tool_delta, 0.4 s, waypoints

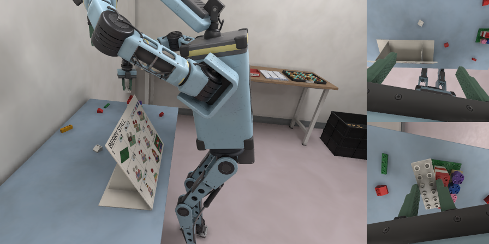R -310 545 1408, -1 100 0, 93 1 36, 31. L -302 181 957, 0 100 0, 23 0 97, 110. Base. Camera 681, 5 47 88, 100 -9 0

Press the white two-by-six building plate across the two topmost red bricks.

R457516508499499534470 L500500500 B500500500
